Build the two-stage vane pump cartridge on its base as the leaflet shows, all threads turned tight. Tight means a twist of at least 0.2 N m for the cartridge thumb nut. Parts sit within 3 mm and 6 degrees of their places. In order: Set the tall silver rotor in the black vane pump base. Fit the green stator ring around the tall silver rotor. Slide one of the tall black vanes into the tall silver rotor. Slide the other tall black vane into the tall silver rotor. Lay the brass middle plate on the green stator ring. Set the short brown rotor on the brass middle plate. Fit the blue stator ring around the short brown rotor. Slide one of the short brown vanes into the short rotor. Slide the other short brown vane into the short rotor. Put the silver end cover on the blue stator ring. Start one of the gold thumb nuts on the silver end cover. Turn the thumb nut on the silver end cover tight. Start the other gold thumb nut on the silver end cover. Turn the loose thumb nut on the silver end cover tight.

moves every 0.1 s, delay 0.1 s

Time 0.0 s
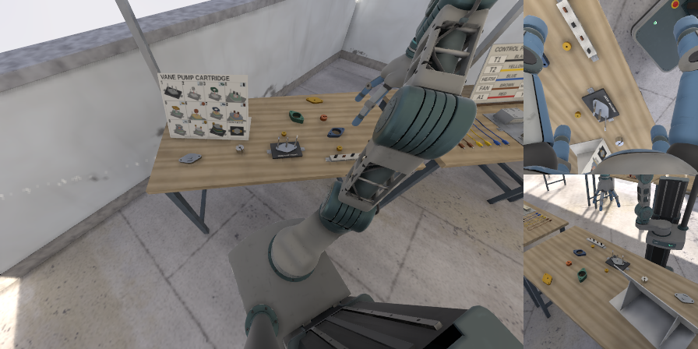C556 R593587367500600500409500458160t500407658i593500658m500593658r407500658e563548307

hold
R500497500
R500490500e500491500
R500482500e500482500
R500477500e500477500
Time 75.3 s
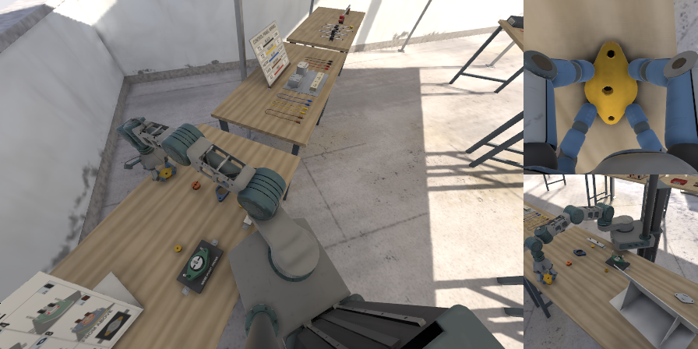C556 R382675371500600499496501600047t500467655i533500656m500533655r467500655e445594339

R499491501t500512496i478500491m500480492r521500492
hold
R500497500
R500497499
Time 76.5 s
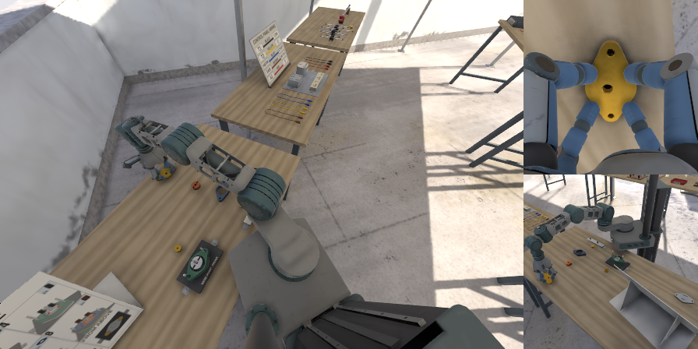C556 R382675371500600499496501600047t500467655i533500656m500533655r467500656e445594339

R500499500
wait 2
R500500500t500510496i480500492m500482493r519500492
Rt500501499i493500497m500494498r506500497
Rt500491502i507500501m500507502r492500501
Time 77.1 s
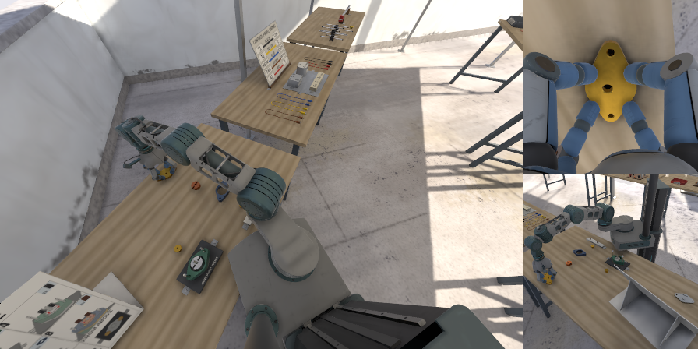C556 R382675371500600500496500600047t500467655i533500656m500533655r467500656e445594339

Rt500487502i513500501m500512502r487500501
Rt500487502i515500502m500515502r485500502
Rt500494501i510500501m500509501r491500501
Ri504500500
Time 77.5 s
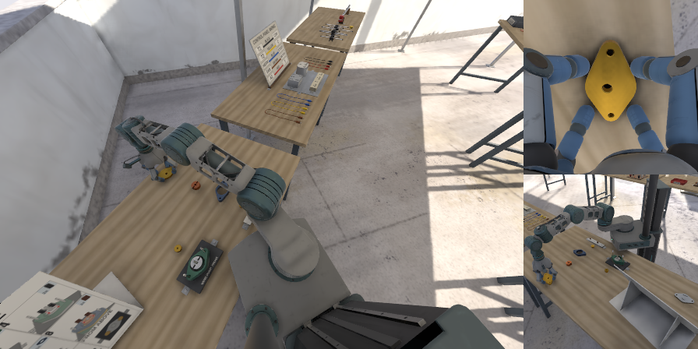C556 R382675371500600500496500600072t500454657i545500657m500545657r455500657e445594339

hold
R501501500
R501504500501500501500
R501506500
R501506501
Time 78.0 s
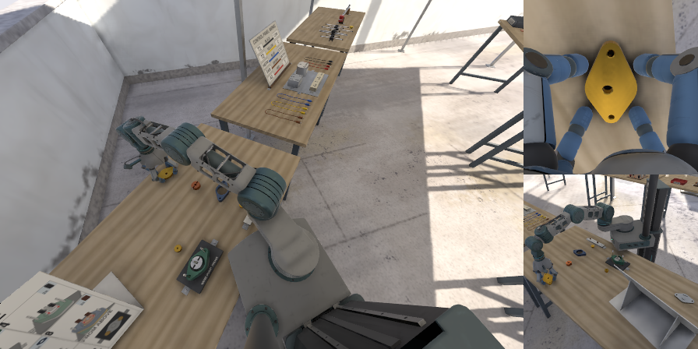C556 R382677371499600500496500600072t500454658i546500657m500546657r454500657e445594339

R500505500
Rr501500500
hold
hold
R499504500500500499500t500505500i496500500m500495500r504500500
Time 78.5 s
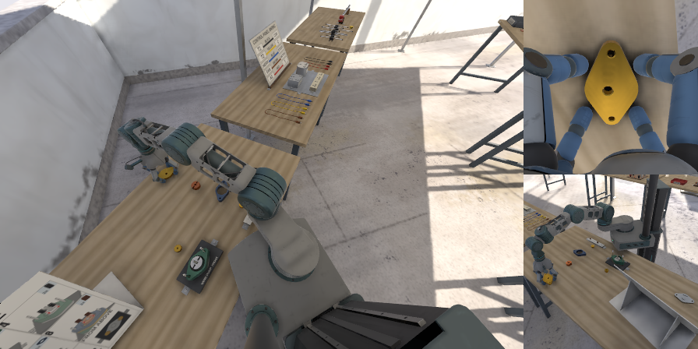C556 R382677371499600500496500600072t500455657i546500657m500546657r454500657e445594339

R499504500499500499500
R499504500r504500500
Rt500505500i496500500m500495500r504500500
Rt500501500i496500500m500495500r504500500
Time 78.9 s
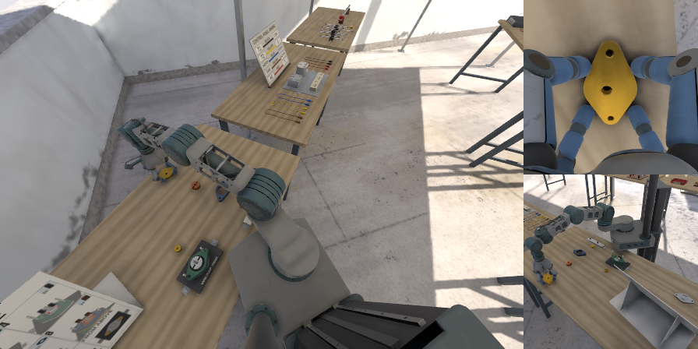C556 R382677371500600500496500600066t500458658i542500657m500544658r458500657e444596339

Rr504500501
Rt500499500i501500500m500495500r499500500
Rm500495500r499500500
Ri501500500m500495500
Rm500495500
Rm500495500
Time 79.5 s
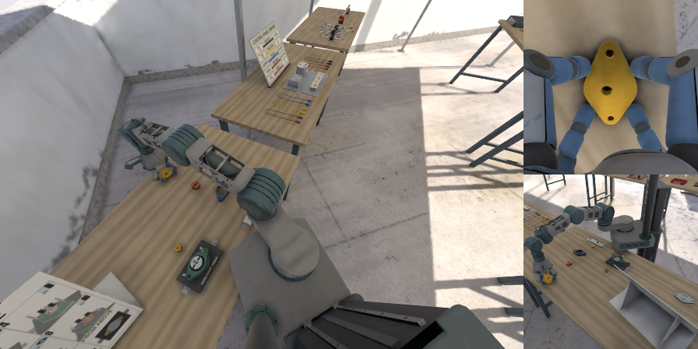C556 R382677371500600500496500600063t500457658i542500657m500540658r459500657e444595339

Rm500494500
R500504498499500499500
Rt500502500i498500500m500497499r502500500
Rt500507498i492500498m500491497r509500498
Rt500510497i486500496m500485495r515500496
Rt500511497i485500496m500482495r516500496
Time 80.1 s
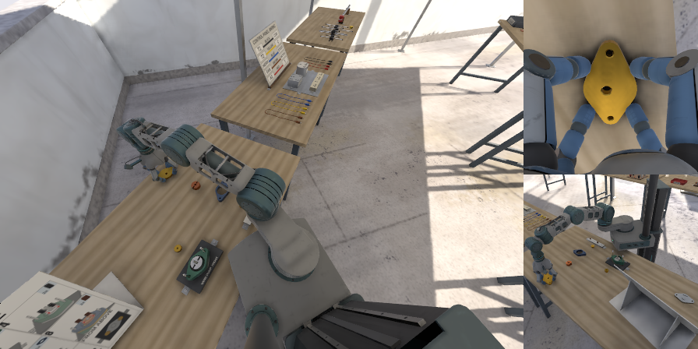C556 R382677371500600500496500600060t500459657i540500657m500539657r461500657e444596339

Rm500483495r515500495
R500504499499499500500m500484495
R500503499
R500501498
R500498498
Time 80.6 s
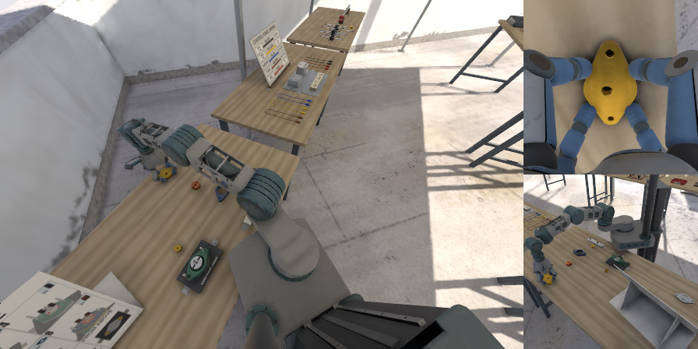C556 R382677371500600500496500600059t500460657i539500657m500538657r461500657e444595339

R500495499
R500494500
hold
Rt500505499i492500498m500490498r509500498
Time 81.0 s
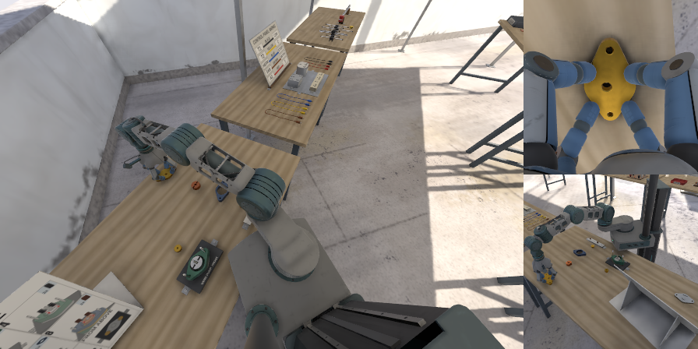C556 R382675371500600499496501600047t500465656i533500655m500531655r467500655e444595339

Rt500506498i491500497m500489497r510500497
Ri490500497
Rt500508498i488500496m500487495r512500496
R500502500500501500500i487500496m500486495r514500496
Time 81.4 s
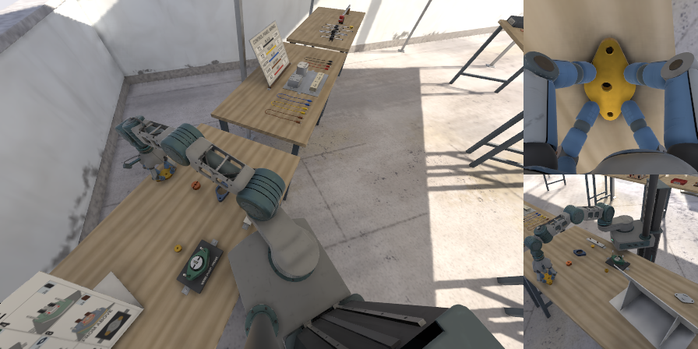C556 R382675371501600499496501600047t500465656i533500656m500531656r467500655e444595339

R500502500501501501500t500509497i486500495m500484494r515500495
Rt500510496i485500494m500483493r516500494
R500502500500500500500t500511496i483500493m500482492r517500493
Rt500512496i482500493m500481492r518500493
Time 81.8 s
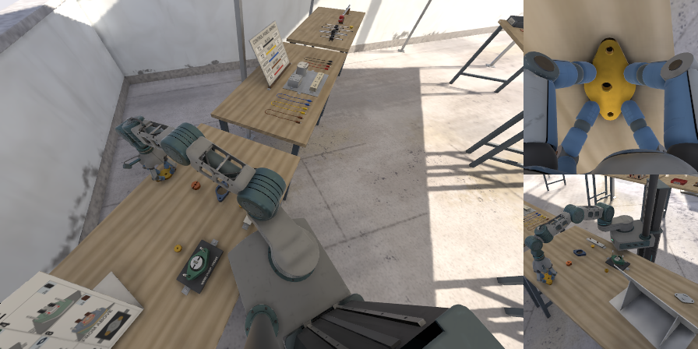C556 R382675371500600500496500600047t500465656i533500656m500531656r467500656e445594339

R500501500i481500492m500480491r520500492
R500500500t500513495i480500491m500478490r521500491
R500499500
R500497500t500515494i478500490m500476489r523500490
R500495500t500516494i477500489m500475488r524500489
R500493500i475500489m500474488r525500489
R500491500t500517493i474500488m500473487r526500488
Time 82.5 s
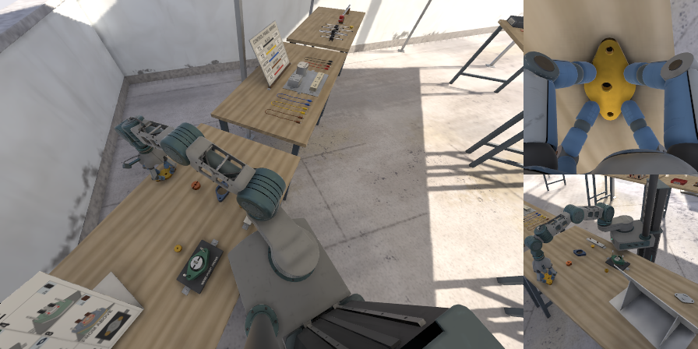C556 R382674371500600500496500600047t500465656i533500656m500531656r467500656e445594338

R500491500t500518493i473500487m500472486r528500487
R500491500t500519492i472500486m500471485r529500486
R501494500i471500486m500470484r530500485
Rt500520492i470500485m500469484r531500485
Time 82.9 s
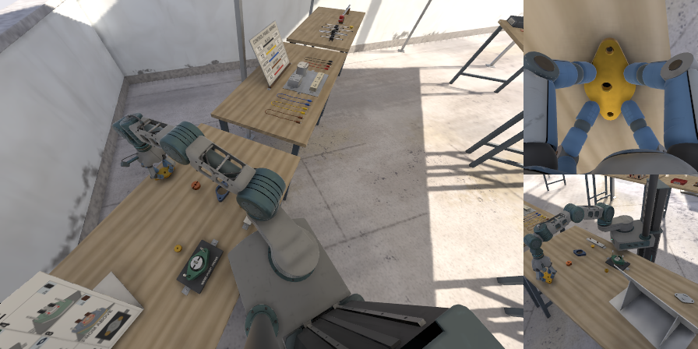C556 R382671371500600500496500600046t500465656i533500656m500531656r467500656e445592338

Rt500521491i469500484m500468483r532500484
R500498500t500522491i468500484m500467482r533500483
Re501503501
hold
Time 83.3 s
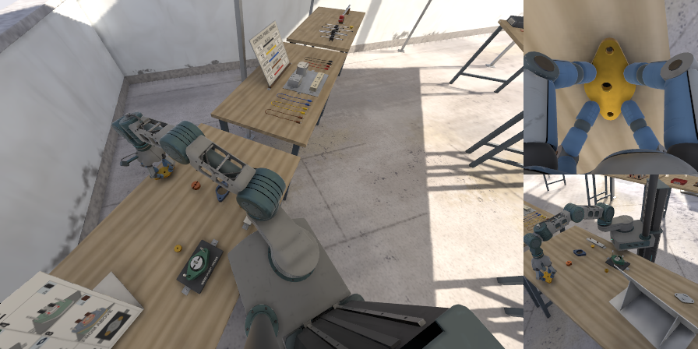C556 R382671371500600500496500600046t500465656i533500656m500531656r468500656e445593338

hold
hold
R506498490500494500500
R513497479500485500500
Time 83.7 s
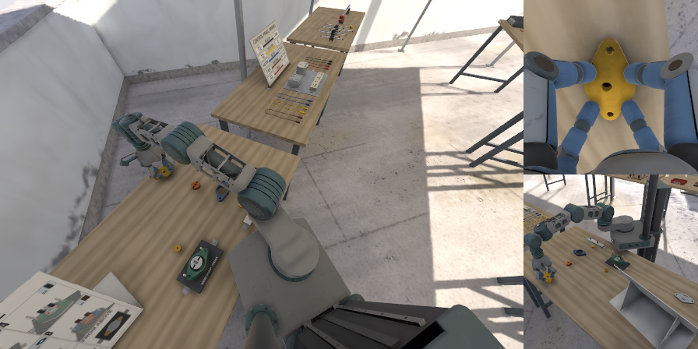C556 R383671369500600500493500600046t500465656i533500656m500531656r468500656e447591338

R521495467500473500500
R526495460500462500500
R527495458500456500500
R526495460500454500500
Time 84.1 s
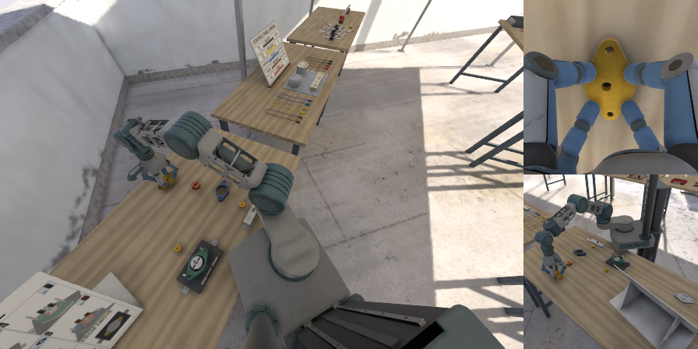C556 R393669354500600501446499584046t500465656i533500656m500531656r468500656e457578332

R523496463499454499500e523484487
R522497464499454499500
R522497464500454499500
R523497463500454499500
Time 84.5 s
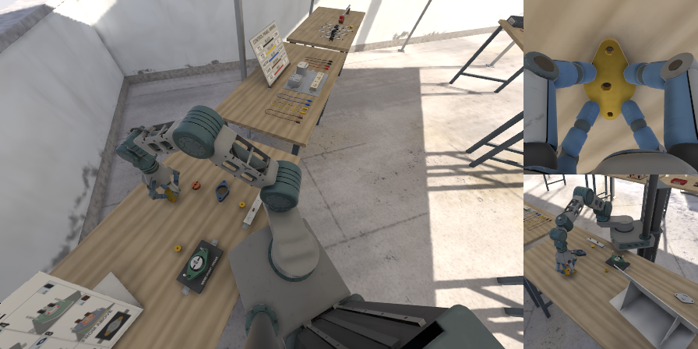C556 R403669339500600500405499531046t500465656i533500656m500531656r468500656e467571326

R523497462500455499500
R524498462499456499500
R523499463499461500500
R521500466500469500500
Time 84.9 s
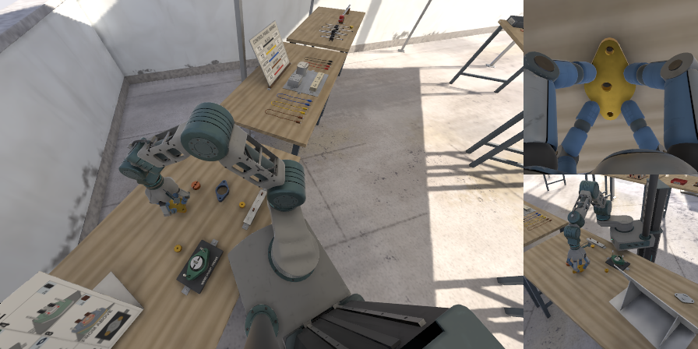C556 R413668323499600500405499469046t500465656i533500656m500531656r468500656e475565320

R517502474500479499500
R511503483500487499500
R505502492
hold
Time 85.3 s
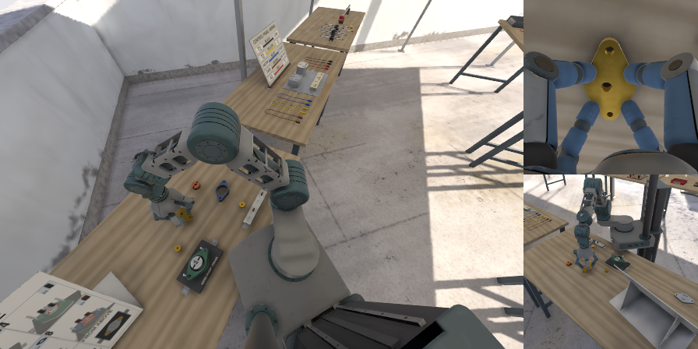C556 R418670315500600500414500449046t500465656i533500656m500531656r468500656e477564317

hold
R500499500
hold
R503496496500497500500
R508490488500493500500
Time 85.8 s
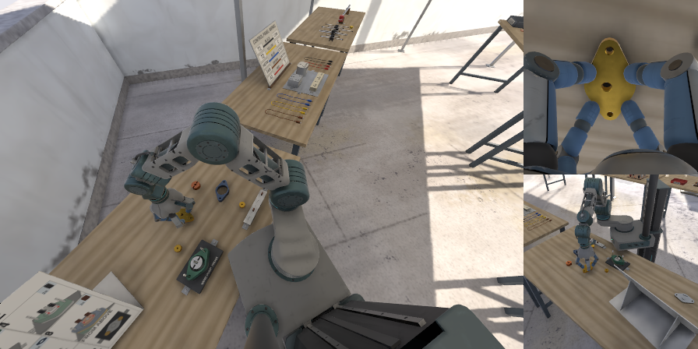C556 R418669314500600500415500448046t500465656i533500656m500531656r468500656e478563316

R515482476500484500500
R521474465500472500500
R525470458500463500500
R527469457500458500500
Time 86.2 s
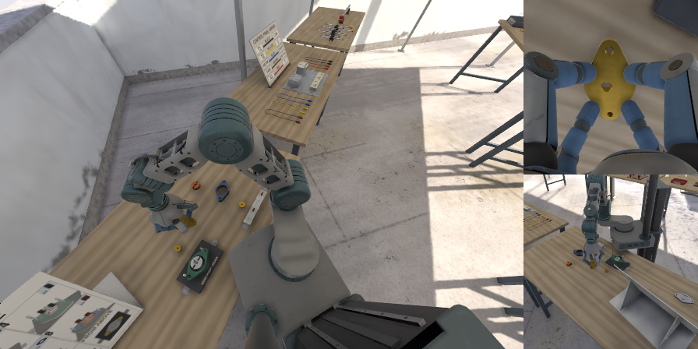C556 R425662303500600500433500425046t500465656i533500656m500531656r468500656e484559313

R527471457500455499500
R527472457500455499500
R526474457500457499500
R526476458500462500500
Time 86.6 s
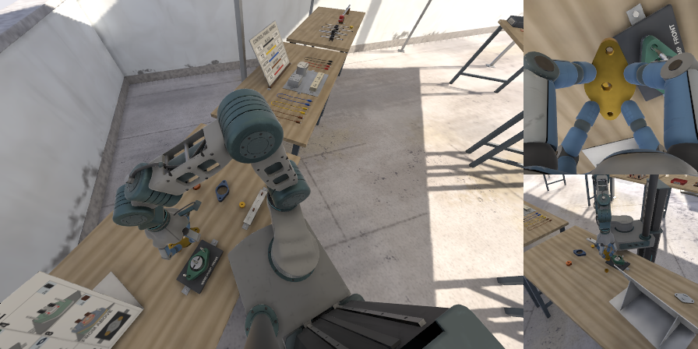C556 R438648283500600500499500400046t500465656i533500656m500531656r468500656e498551308

R523483463500470500500
R519492470500479499500e508500494
R512501480499487499500
R506509490
